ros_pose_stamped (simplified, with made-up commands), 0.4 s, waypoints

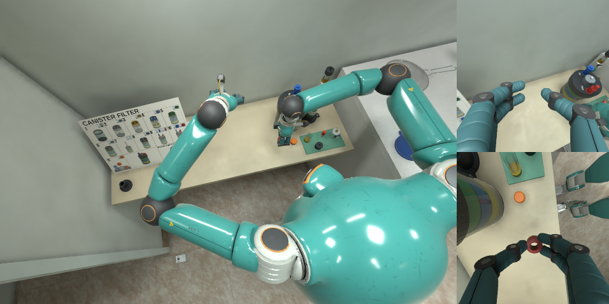R 398 3 133, 0 1 -100, -96 28 0, 16, tips 0 -16 145, 12 15 146, -12 17 147. L 522 179 367, 65 -36 -67, -49 -87 0, 25, tips 0 22 145, 12 -20 146, -12 -20 147. Base. Camera 73 285 988, 38 -5 -93, -33 -94 -8
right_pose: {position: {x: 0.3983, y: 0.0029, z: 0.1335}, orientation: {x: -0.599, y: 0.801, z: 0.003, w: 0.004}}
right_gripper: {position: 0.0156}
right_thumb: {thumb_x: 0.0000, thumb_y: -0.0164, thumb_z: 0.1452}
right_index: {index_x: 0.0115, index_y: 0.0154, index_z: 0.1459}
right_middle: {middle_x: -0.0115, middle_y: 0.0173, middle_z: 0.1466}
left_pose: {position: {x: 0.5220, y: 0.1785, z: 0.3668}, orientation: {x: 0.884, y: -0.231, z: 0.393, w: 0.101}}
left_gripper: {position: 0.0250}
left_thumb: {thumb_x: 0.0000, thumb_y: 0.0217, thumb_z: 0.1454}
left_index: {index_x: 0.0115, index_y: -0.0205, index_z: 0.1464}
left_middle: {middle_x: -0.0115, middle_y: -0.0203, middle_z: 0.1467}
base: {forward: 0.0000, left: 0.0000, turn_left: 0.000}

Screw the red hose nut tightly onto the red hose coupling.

right_pose: {position: {x: 0.4240, y: -0.0273, z: 0.2194}, orientation: {x: -0.808, y: 0.589, z: 0.004, w: 0.004}}
right_gripper: {position: 0.0003}
right_thumb: {thumb_x: 0.0000, thumb_y: 0.0036, thumb_z: 0.1362}
right_index: {index_x: 0.0115, index_y: 0.0014, index_z: 0.1409}
right_middle: {middle_x: -0.0115, middle_y: -0.0007, middle_z: 0.1396}
left_pose: {position: {x: 0.5220, y: 0.1784, z: 0.3668}, orientation: {x: 0.884, y: -0.231, z: 0.393, w: 0.101}}
left_gripper: {position: 0.0251}
left_thumb: {thumb_x: 0.0000, thumb_y: 0.0212, thumb_z: 0.1456}
left_index: {index_x: 0.0115, index_y: -0.0206, index_z: 0.1464}
left_middle: {middle_x: -0.0115, middle_y: -0.0204, middle_z: 0.1466}
base: {forward: 0.0001, left: 0.0000, turn_left: 0.000}
